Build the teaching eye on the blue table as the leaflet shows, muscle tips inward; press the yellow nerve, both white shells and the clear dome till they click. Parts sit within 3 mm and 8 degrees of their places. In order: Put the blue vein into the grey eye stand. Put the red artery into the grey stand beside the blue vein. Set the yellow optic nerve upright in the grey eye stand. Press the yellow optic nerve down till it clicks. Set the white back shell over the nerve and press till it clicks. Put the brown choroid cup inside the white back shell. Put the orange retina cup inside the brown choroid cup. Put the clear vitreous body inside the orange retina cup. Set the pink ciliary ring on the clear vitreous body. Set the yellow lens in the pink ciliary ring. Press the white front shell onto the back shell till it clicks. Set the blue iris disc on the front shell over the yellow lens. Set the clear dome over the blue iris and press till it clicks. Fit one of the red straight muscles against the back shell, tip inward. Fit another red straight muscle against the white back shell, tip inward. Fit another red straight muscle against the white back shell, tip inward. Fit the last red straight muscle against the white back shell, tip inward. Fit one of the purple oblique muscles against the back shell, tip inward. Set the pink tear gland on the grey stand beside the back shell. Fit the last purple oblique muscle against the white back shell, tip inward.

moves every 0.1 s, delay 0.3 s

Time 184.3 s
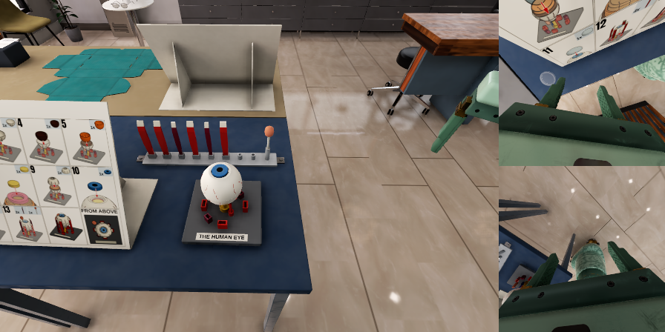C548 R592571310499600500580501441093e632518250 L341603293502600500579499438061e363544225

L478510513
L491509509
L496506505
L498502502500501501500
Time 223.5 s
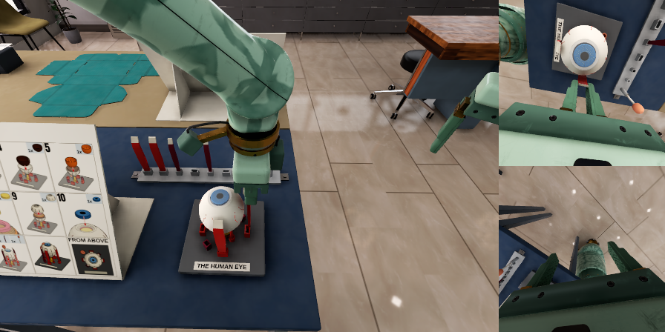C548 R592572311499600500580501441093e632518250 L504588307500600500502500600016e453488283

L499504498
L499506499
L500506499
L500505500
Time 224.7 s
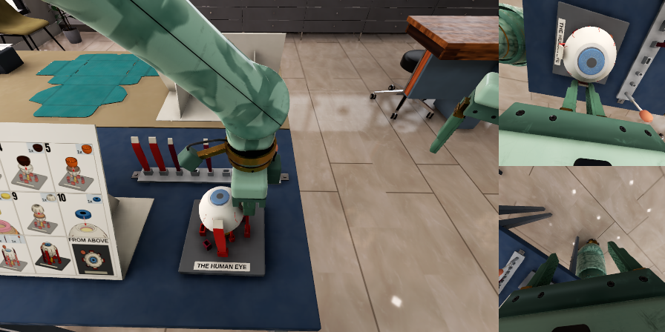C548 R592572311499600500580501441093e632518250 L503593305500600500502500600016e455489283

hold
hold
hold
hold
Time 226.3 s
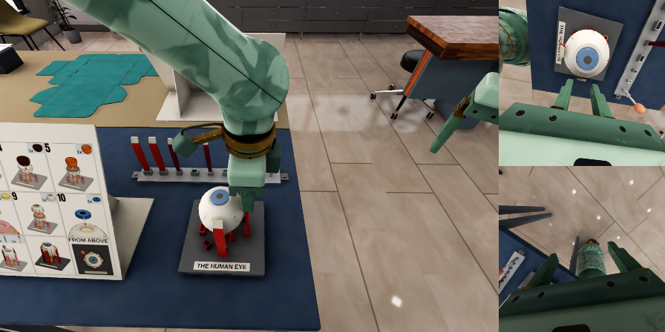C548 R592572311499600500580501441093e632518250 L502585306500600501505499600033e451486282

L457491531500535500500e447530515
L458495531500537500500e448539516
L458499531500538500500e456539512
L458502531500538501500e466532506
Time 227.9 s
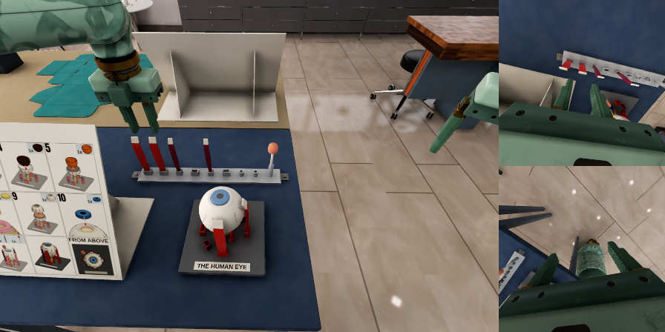C548 R592572311499600500580501441093e632518250 L446583348500600499600500499033e403522291

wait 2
L501509500
L501518500501500499500
L500521500
L500519499
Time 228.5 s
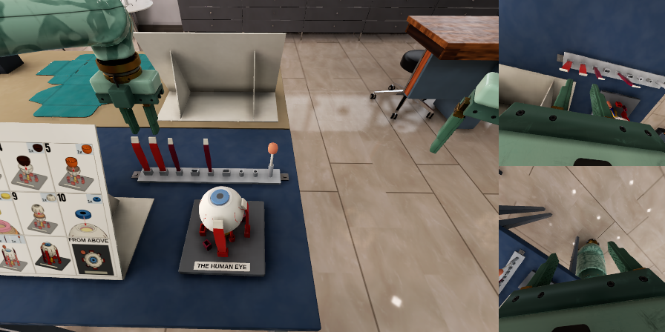C548 R592572311499600500580501441093e632518250 L446584348499600499600501499033e403522291

L500514499
L500510499
L500506499
L500503499
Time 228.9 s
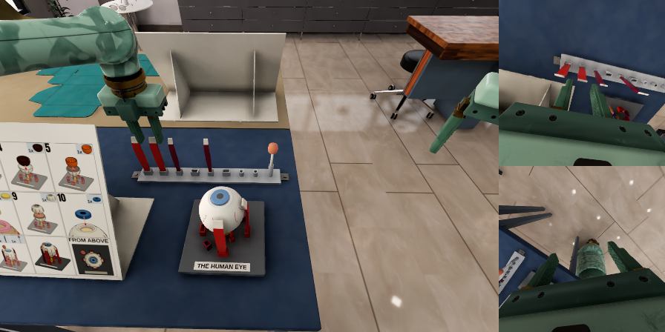C548 R592572311499600500580501441093e632518250 L446592349500600500600500499033e402527292

hold
L500500500
hold
hold
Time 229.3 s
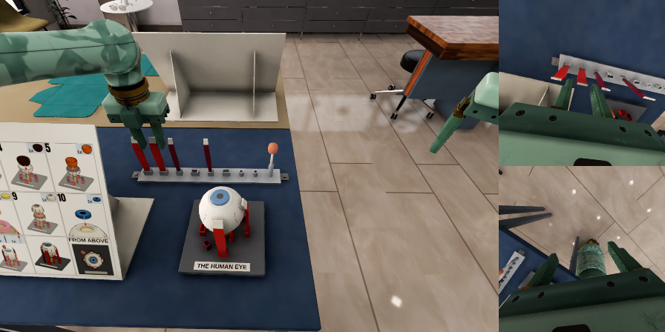C548 R592572311499600500580501441093e632518250 L446595348500600500600500499033e402528292

L500499499500500500478
hold
hold
hold
L500498500
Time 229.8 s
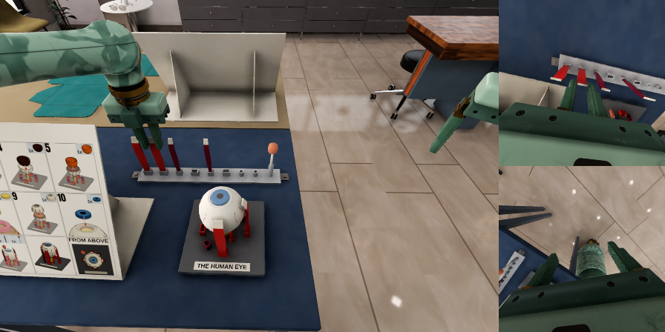C548 R592572311499600500580501441093e632518250 L446595349500600500600500499016e402528292

L500490500500500500494
L500479499
L500467499500506500500
L501459499500514500500
L502457499500524500500
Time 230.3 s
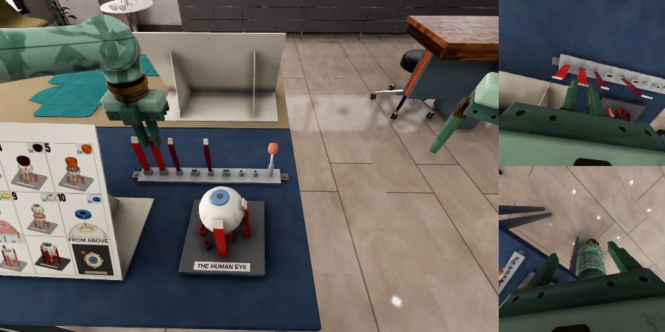C548 R592572311499600500580501441093e632518250 L446592349500600500600500499016e402528292

L504458498499532500500
L505461496499537500500
L507466495500538500500
L510470494500537500500
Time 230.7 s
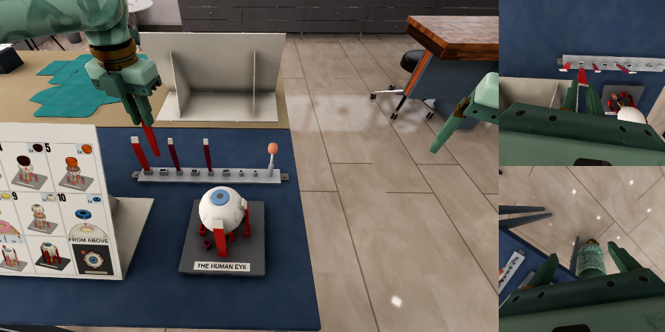C548 R592572311499600500580501441093e632518250 L447575348500600501596500473016e402521290

L512473492499537500500
L515478490499538500500
L518484488500537500500
L521491486500537500500
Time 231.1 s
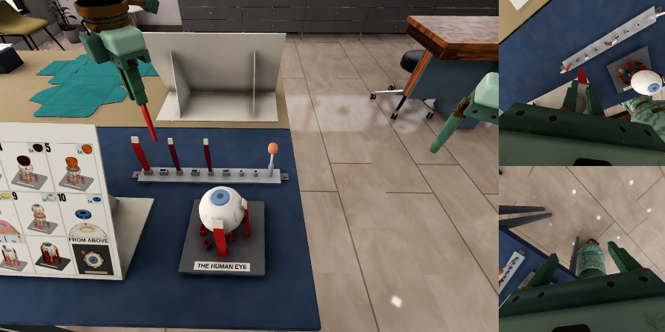C548 R592572311499600500580501441093e632518250 L450561346500600500567500426016e404517290

L522497485500537500500
L522504486500538500500
L521508486499538500500
L521511486499537499500
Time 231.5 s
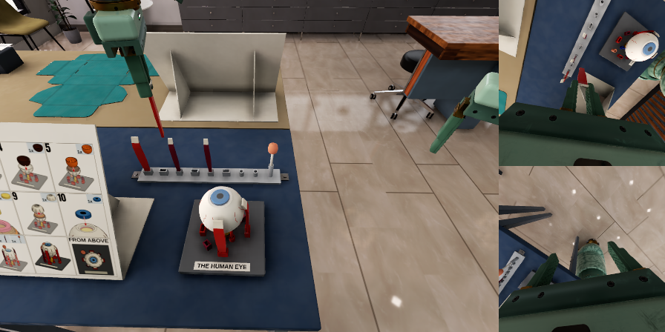C548 R592572311499600500580501441093e632518250 L458555340500600500517500402016e407516291

L520513486500537499500
L519515487500537500500
L519517487500537500500
L520519487499537500500
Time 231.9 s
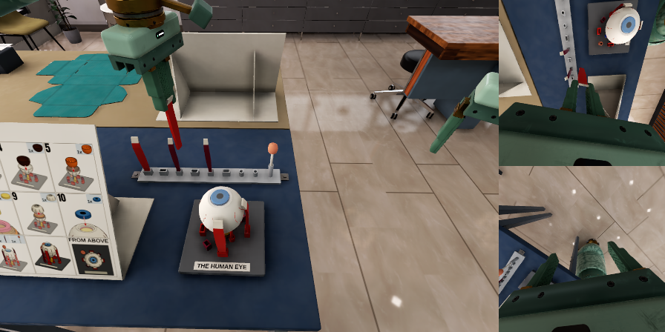C548 R592572311499600500580501441093e632518250 L468559334500600500462500408016e409522294

L520521487499537500500
L520524487500537499500
L520527486500537499500
L521530485500535500500
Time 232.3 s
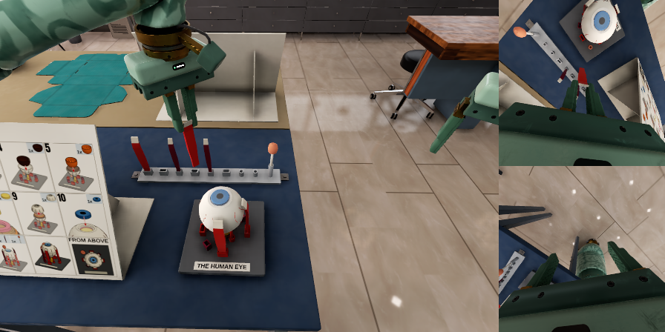C548 R592572311499600500580501441093e632518250 L476567329499600500419499442016e413530297

L520531486500530500500e516536503
L514526490500518500500
L507519495500507500500
L503511498
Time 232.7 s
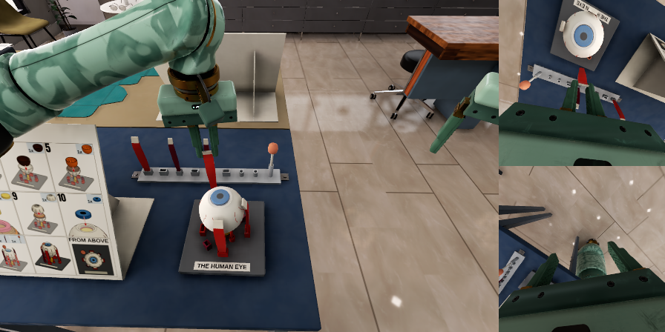C548 R592572311499600500580501441093e632518250 L485579323500600500400500490016e418543300

L501506498
hold
hold
hold
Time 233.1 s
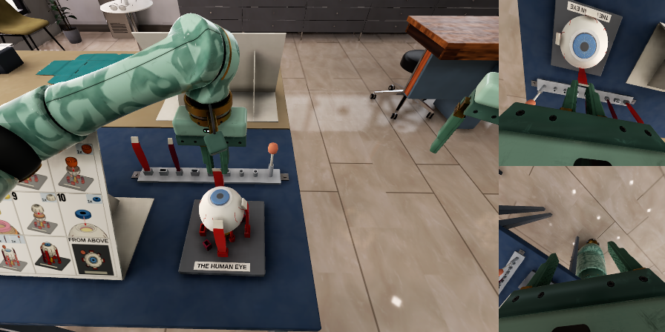C548 R592572311499600500580501441093e632518250 L488587321499600500400499502016e422553300

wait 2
L501500499
L503500497
L504500495
L504500495500501500500
L503500495499501500500
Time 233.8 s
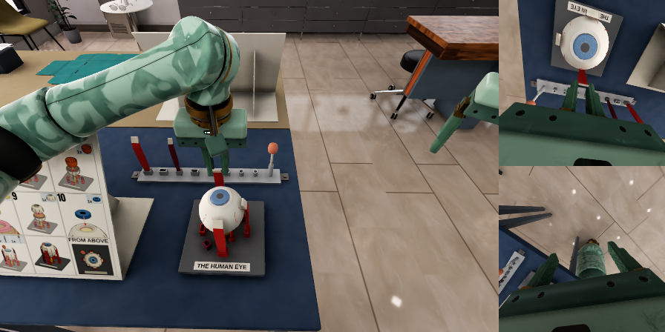C548 R592572311499600500580501441093e632518250 L488587321499600500400499502016e422553300

L503501495
L504501495
L504501495
L502502497
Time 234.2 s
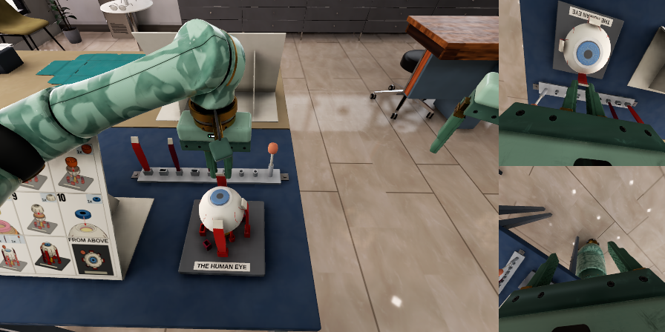C548 R592572311499600500580501441093e632518250 L490587319499600499400499502016e423553300

L500504499
L500505499
L500505499
L500506499
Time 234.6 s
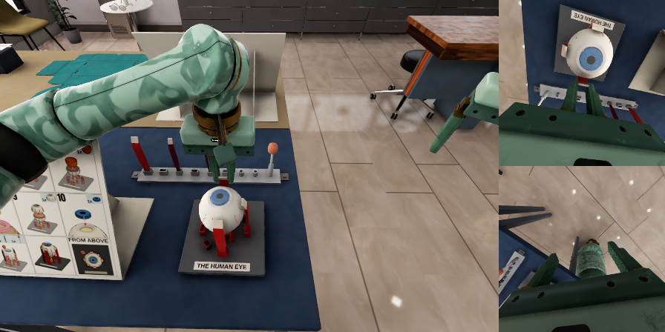C548 R592572311499600500580501441093e632518250 L491588318499600499400499502016e423553300

L500506500
L500505500
L500505499
L500505499
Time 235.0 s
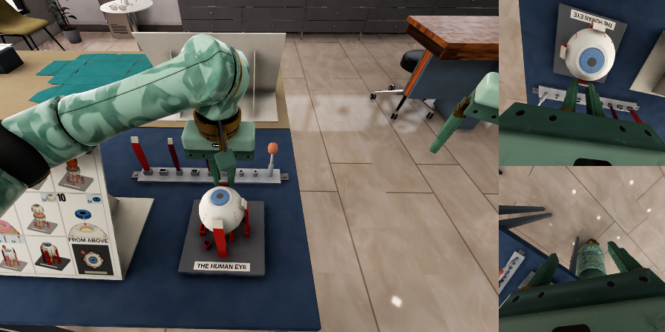C548 R592572311499600500580501441093e632518250 L491591318499600499400499502016e423555300

L500505500
L500505500
L500500499
hold
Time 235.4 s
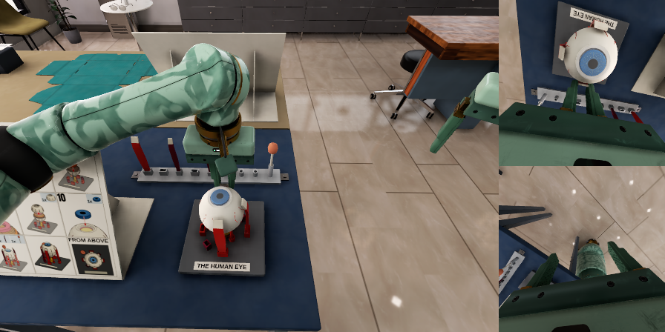C548 R592572311499600500580501441093e632518250 L491593318499600499400499502016e423557299

L500500500
hold
hold
hold
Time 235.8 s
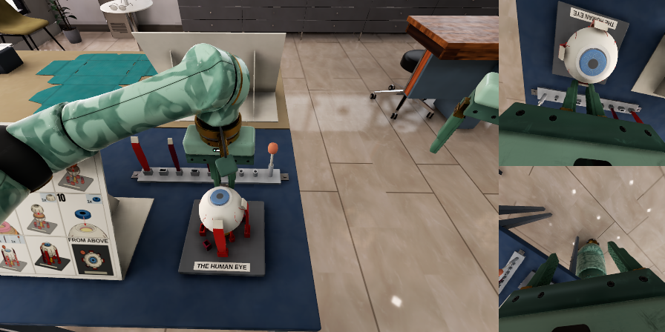C548 R592572311499600500580501441093e632518250 L491593317499600499400499502016e423557299

L500500500500500500517
hold
hold
L500499499
L500497499
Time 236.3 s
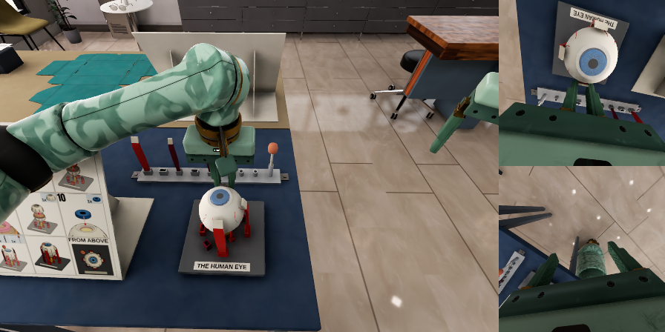C548 R592572311499600500580501441093e632518250 L491593318499600499400499502025e423557299

L499488499
L497480501500499500500
L488478506500489500500
L477480512500478500500
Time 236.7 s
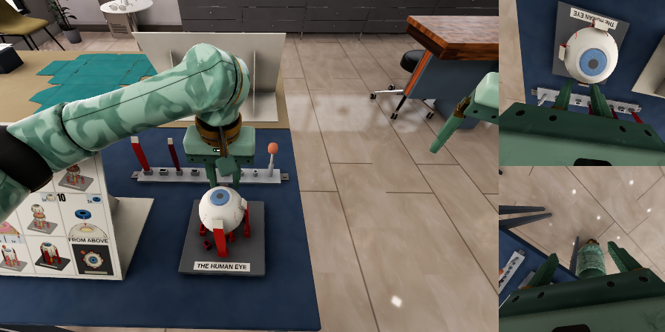C548 R592572311499600500580501441093e632518250 L491593318499600499400499502033e423557299

L472485515500468500500
L473489514500462500500
L476492513500461500500e482487494
L478493512501461500500
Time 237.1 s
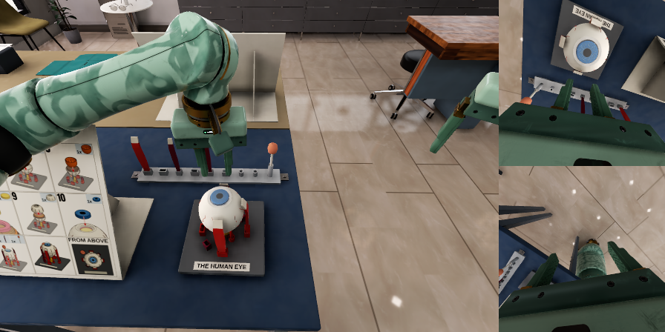C548 R592572311499600500580501441093e632518250 L486585320500600499401499486033e419548300

L479495511501460500500
L479495511500460500500
L480495510500461500500
L481495510500461501500
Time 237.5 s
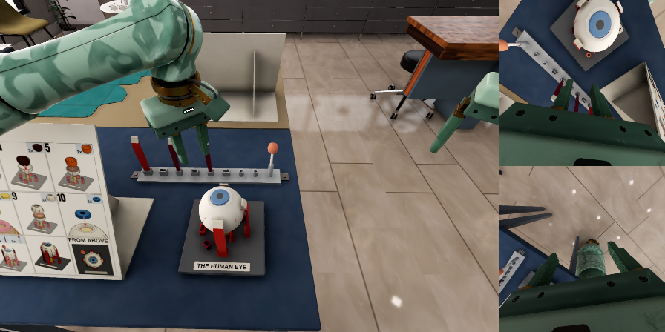C548 R592572311499600500580501441093e632518250 L475581326501600499424500435033e410542297

L480496510500460501500
L481496510501460500500
L481497510501460500500
L480497510500461501500
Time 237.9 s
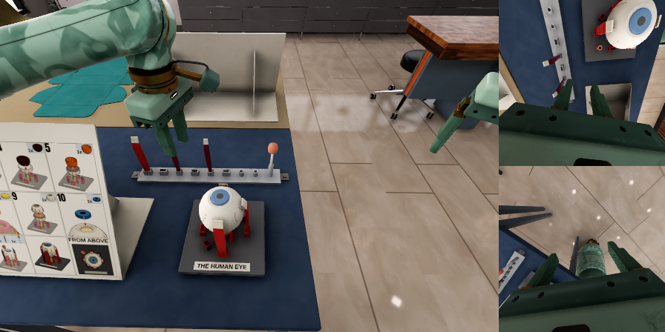C548 R592572311499600500580501441093e632518250 L467579331501600499474500404033e405535294

L480497510500461501500
L480497510500460500500
L479497510500460500500
L478497511500461501500
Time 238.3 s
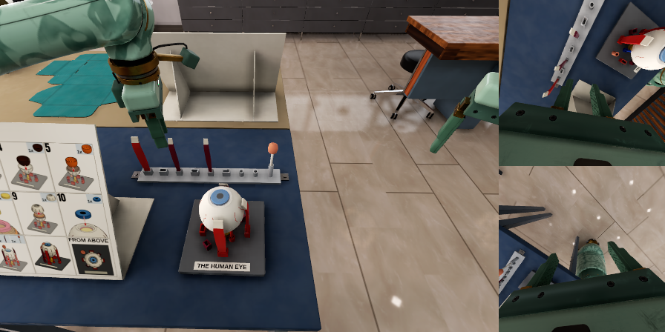C548 R592572311499600500580501441093e632518250 L459578336501600500532500405033e401530291

L477498512501460501500
L475500513501461500500
L473503514500462500500
L473507514500466500500
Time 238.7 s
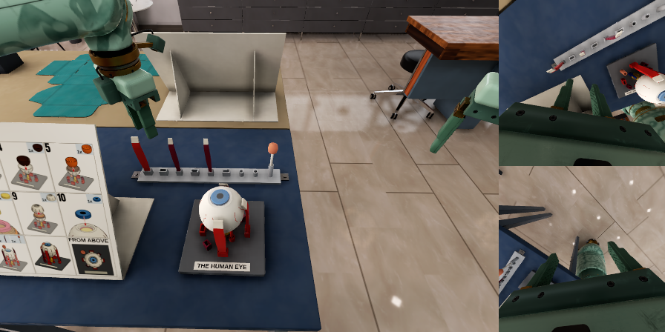C548 R592572311499600500580501441093e632518250 L450577341500600500580500439033e398526289

L481511510500478501500
L490514504
L497511501501498500500
L499506500
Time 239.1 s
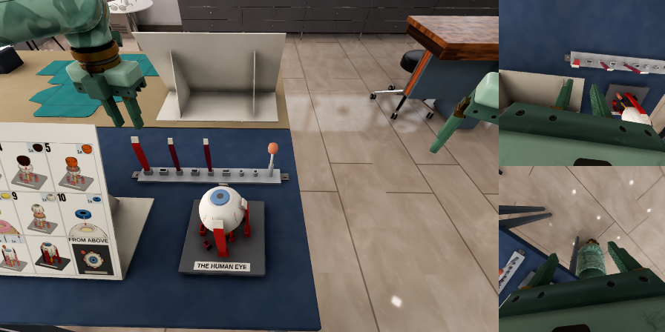C548 R592572311499600500580501441093e632518250 L439578347501600500600499491033e396525287

hold
hold
hold
hold
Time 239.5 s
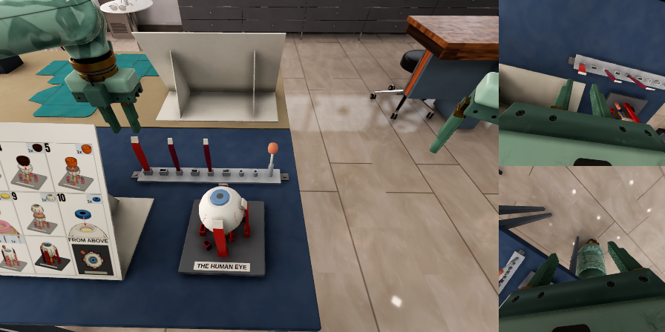C548 R592572311499600500580501441093e632518250 L436583348500600500600500499033e396527287

L499509501
L499519501499500500500
L499523501
L500520500
L500515499
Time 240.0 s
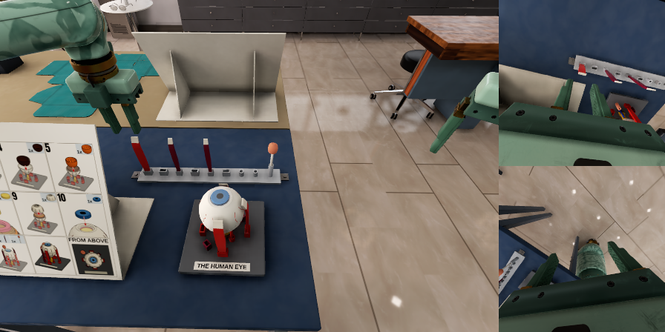C548 R592572311499600500580501441093e632518250 L436584349500600501600500499033e396528288

L500510499
L500507499
hold
hold
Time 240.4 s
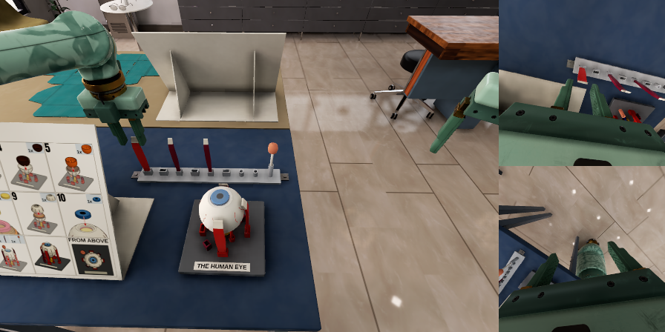C548 R592572311499600500580501441093e632518250 L436593349500600500600500499033e396532288

hold
L500500500500500500478
hold
hold
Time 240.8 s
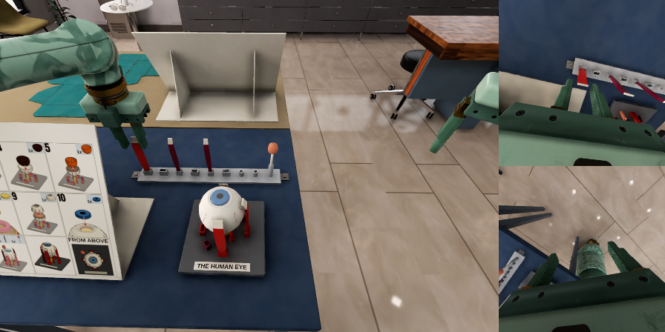C548 R592572311499600500580501441093e632518250 L436595349500600500600500499033e396533288

hold
L499495499500500500494
L499486499
L501475498500503501500
L504466496500507501500
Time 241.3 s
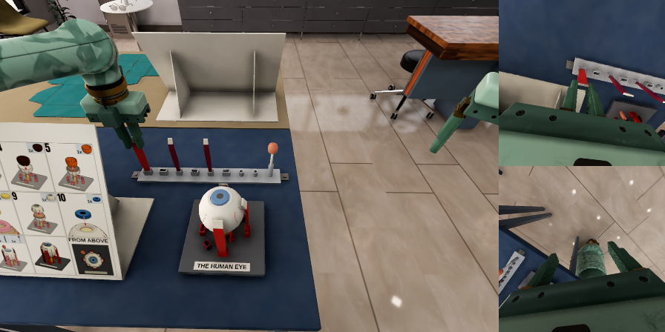C548 R592572311499600500580501441093e632518250 L436595349500600500600500499016e396533289

L511465489500515500500
L520470478500525500500
L525480471500532500500
L527489469499535500500
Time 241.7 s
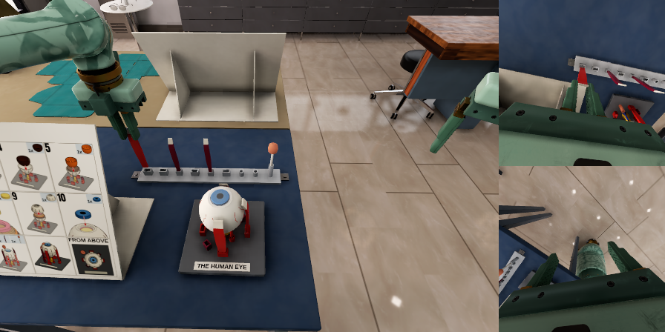C548 R592572311499600500580501441093e632518250 L437584348500600500600500492016e396527287

L527496470499536500500
L527500470499536499500
L526502471499536499500
L525504471499536499500
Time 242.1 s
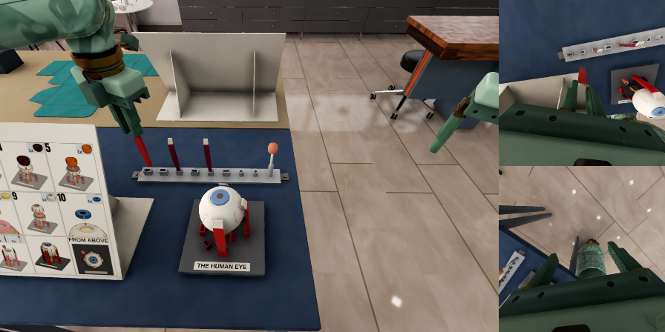C548 R592572311499600500580501441093e632518250 L447576336499600501585501447016e394525286

L526507470499536500500
L528509468500536500500
L528511468500533499500
L527513469499528499500
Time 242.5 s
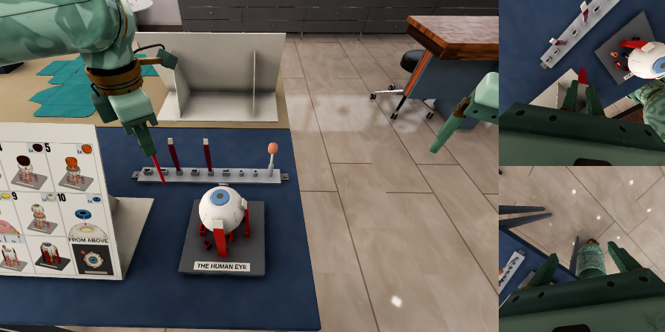C548 R592572311499600500580501441093e632518250 L457577325500600501552501414016e395527287

L522514475499519500500e510514509
L513513486500509500500
L506511494
L502507497
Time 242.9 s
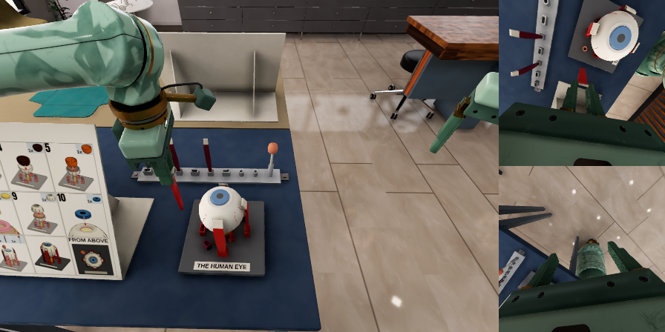C548 R592572311499600500580501441093e632518250 L468582311500600500506501400016e399531290

L500503498500500500500
hold
hold
hold
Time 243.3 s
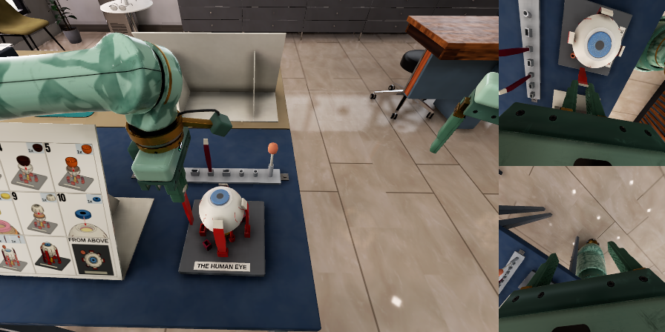C548 R592572311499600500580501441093e632518250 L472587307500600500498500400016e401535292

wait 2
L501499499
L504500499
L505500498
L506500498
L505500497
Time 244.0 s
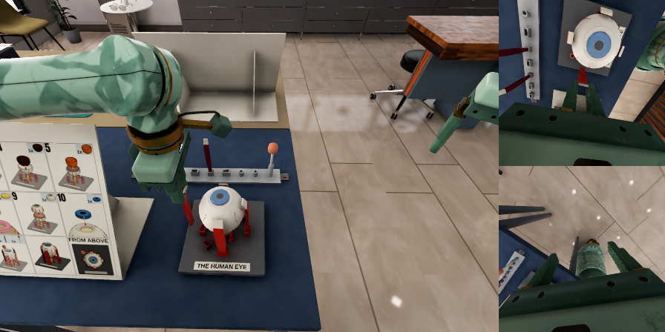C548 R592572311499600500580501441093e632518250 L472587307500600500498500400016e401535292

L505500498
L506500498
L506500498
L505500498
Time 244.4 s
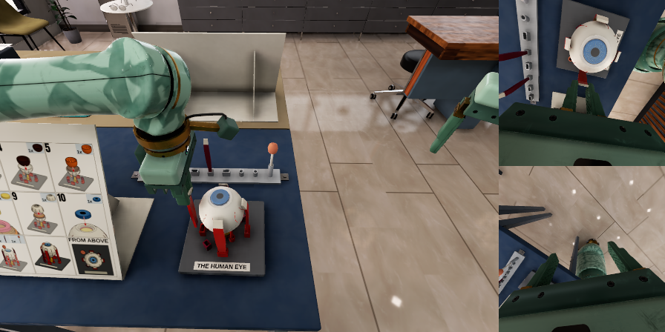C548 R592572311499600500580501441093e632518250 L475587306500600500497500400016e403535293

L505500498
L504502498
L502504498
L500505499
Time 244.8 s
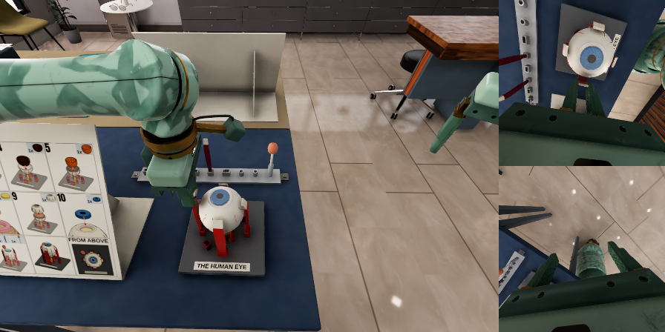C548 R592572311499600500580501441093e632518250 L477588306500600500498500400016e405535294

L499505499
L500505500
L500506500
L500506500
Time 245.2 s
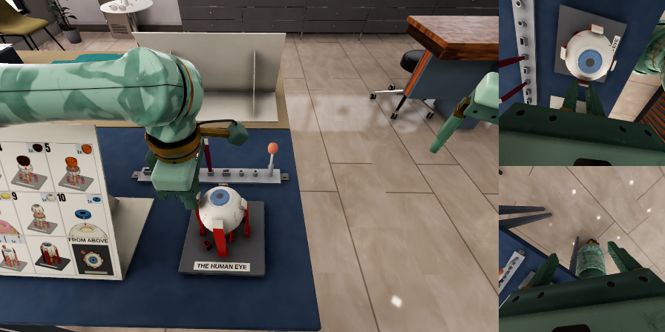C548 R592572311499600500580501441093e632518250 L478590305500600500498500400016e406536295

L500505499
L500505499
L500498500
L500496500
